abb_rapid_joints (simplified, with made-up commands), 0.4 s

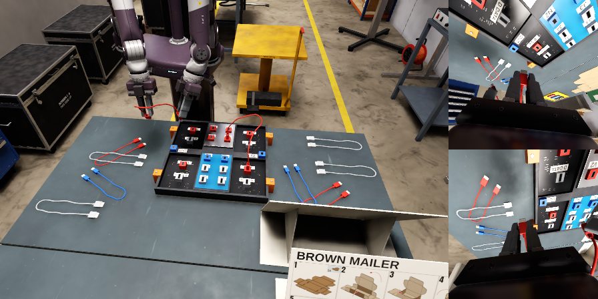R joints -40 31 7 109 -4 19 26, 401 91 209, 21 14 -97, -31 95 7, 17. L joints 20 15 8 141 -79 -20 15, 380 227 227, 41 -21 -89, 70 70 16, 17. Torso joints 768. Base. Camera 1111 658 837, -68 -25 -69, -34 94 0
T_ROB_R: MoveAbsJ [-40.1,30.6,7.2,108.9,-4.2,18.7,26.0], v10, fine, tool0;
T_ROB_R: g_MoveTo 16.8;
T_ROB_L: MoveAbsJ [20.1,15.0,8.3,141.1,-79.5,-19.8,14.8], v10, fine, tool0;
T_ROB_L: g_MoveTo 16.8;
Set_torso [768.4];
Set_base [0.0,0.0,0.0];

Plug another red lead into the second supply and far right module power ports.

T_ROB_R: MoveAbsJ [-40.3,38.0,2.8,104.7,-31.2,-2.2,28.9], v300, fine, tool0;
T_ROB_R: g_MoveTo 0.0;
T_ROB_L: MoveAbsJ [35.0,14.7,8.9,138.7,-102.2,-36.2,14.6], v150, fine, tool0;
T_ROB_L: g_MoveTo 0.0;
Set_torso [764.6];
Set_base [-0.1,0.1,0.0];
